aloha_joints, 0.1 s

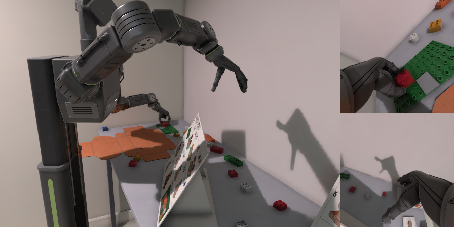R joints 129 34 -114 101 -93 67 -113, 557 -110 408, 0 0 -100, 100 0 0, 81, tips 13 -10 103, 18 89 104, 3 90 105, -11 90 102, -24 88 86. L joints -20 41 49 70 60 -56 -33, 290 689 28, 1 1 -100, -92 -38 -2, 27, tips 13 -18 104, 20 -57 105, 5 -57 105, -9 -36 47, -18 -35 43. Torso joints 758. Base. Camera 389 -998 570, -3 96 -27, 100 3 0
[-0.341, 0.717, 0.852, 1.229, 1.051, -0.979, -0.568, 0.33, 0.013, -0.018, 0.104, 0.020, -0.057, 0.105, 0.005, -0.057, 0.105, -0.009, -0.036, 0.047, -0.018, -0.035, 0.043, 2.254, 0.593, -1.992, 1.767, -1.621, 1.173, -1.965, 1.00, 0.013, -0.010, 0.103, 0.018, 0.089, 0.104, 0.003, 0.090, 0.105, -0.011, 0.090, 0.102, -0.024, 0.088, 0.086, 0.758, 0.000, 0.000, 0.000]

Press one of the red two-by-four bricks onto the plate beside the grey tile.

[-0.350, 0.715, 0.859, 1.245, 1.050, -0.985, -0.558, 0.15, 0.014, -0.034, 0.101, 0.019, -0.050, 0.103, 0.005, -0.050, 0.103, -0.009, -0.036, 0.047, -0.018, -0.035, 0.043, 2.254, 0.593, -1.992, 1.767, -1.621, 1.173, -1.965, 1.00, 0.013, -0.010, 0.103, 0.018, 0.089, 0.104, 0.003, 0.090, 0.105, -0.011, 0.090, 0.102, -0.024, 0.088, 0.086, 0.758, 0.000, 0.000, 0.000]
